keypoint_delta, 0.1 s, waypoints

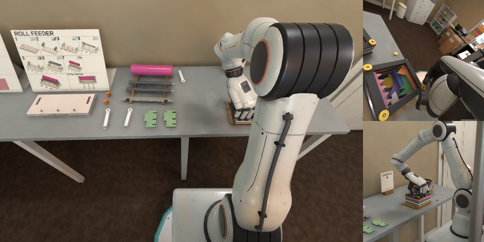R 258 613 475, -1 100 1, 55 1 -83, 7, tips 24 46 155, 25 87 156, 9 62 104, -14 59 92, -30 56 84. Base. Head 0 54. Camera 1473, 0 81 58, 100 0 0

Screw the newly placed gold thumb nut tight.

R502498499486501478519500520t500501499i500499500m500500501r500500501l500500500 B500500500 E502497
